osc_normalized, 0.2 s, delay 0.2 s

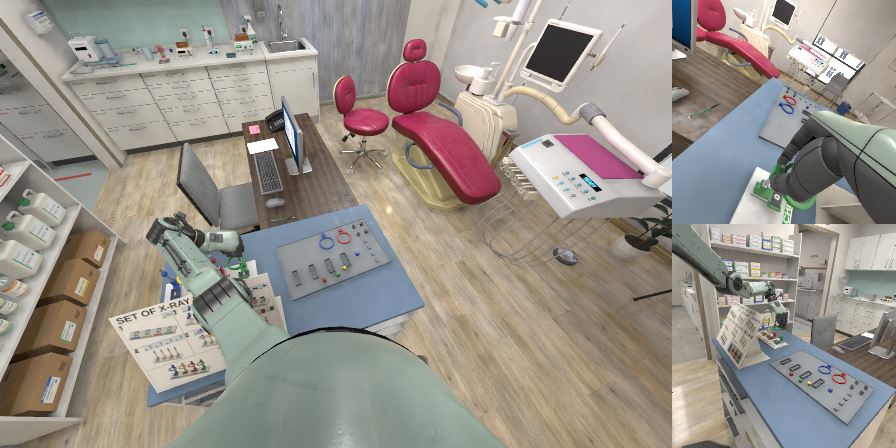R 598 405 147, 13 4 -99, 31 -95 0, 5, tips 20 37 149, 22 71 151, 8 53 83, -14 49 75. Base. Camera 107 2 917, 64 2 -77, 3 -100 0

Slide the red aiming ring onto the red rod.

[0.001, -0.002, 0.090, 0.000, 0.000, 0.000, 0.73, -0.001, -0.032, -0.003, -0.004, 0.043, -0.006, 0.000, 0.000, 0.017, 0.000, -0.004, 0.016, 0.000, 0.000, 0.000]
